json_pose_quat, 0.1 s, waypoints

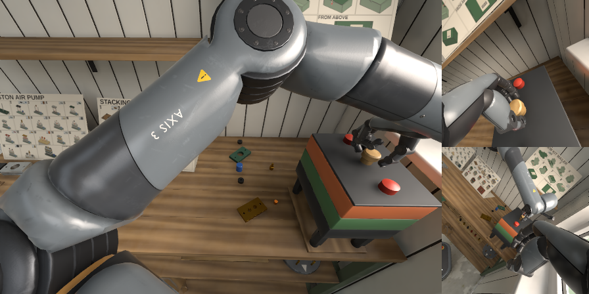R 290 -320 439, 1 0 -100, 77 64 1, 24, tips 16 26 124, 25 67 124, 6 67 125, -13 40 66. L 576 -120 317, 1 0 -100, -66 -75 -1, 38, tips 17 -19 123, 26 -74 125, 6 -73 124, -13 -40 67. Base. Head 30 42. Camera 122 41 619, 64 37 -67, 50 -87 0
{"right": {"position": [0.290, -0.320, 0.439], "rotation": [0.001, 0.425, 0.905, 0.003], "gripper": 0.024, "thumb": [0.016, 0.026, 0.124], "index": [0.025, 0.067, 0.124], "middle": [0.006, 0.067, 0.125], "ring": [-0.013, 0.040, 0.066]}, "left": {"position": [0.576, -0.120, 0.317], "rotation": [0.003, -0.936, 0.351, -0.003], "gripper": 0.038, "thumb": [0.017, -0.019, 0.123], "index": [0.026, -0.074, 0.125], "middle": [0.006, -0.073, 0.124], "ring": [-0.013, -0.040, 0.067]}, "base": [0.000, 0.000, 0.000], "head": [0.522, 0.733]}

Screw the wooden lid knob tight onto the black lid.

{"right": {"gripper": 0.025, "thumb": [0.017, 0.026, 0.124], "index": [0.025, 0.068, 0.124], "middle": [0.006, 0.066, 0.125]}, "left": {"position": [0.575, -0.119, 0.315], "rotation": [0.004, -0.935, 0.353, -0.003], "gripper": 0.033, "thumb": [0.017, -0.021, 0.123], "index": [0.026, -0.071, 0.125], "middle": [0.006, -0.071, 0.124], "ring": [-0.013, -0.041, 0.066]}, "base": [0.000, 0.000, 0.001], "head": [0.512, 0.734]}
